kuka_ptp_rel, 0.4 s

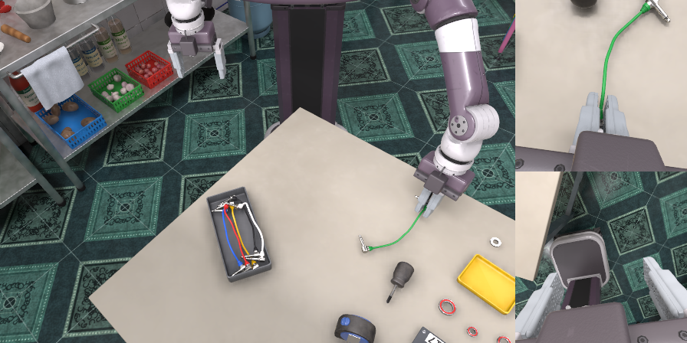R joints 5 9 41 102 0 27 -5, 386 -219 220, 0 0 -100, 0 -100 0, 94. L joints 17 78 20 29 19 45 -67, 632 313 61, 23 -17 -96, -60 -80 0, 9. Torso joints 813. Camera 1136 94 832, -59 -17 -79, -15 98 -9

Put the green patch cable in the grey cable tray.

L: PTP_REL {A1 -5.83, A2 -8.43, A3 0.69, A4 4.57, A5 0.92, A6 -2.14, A7 16.80}
L: GRIP(0.3)
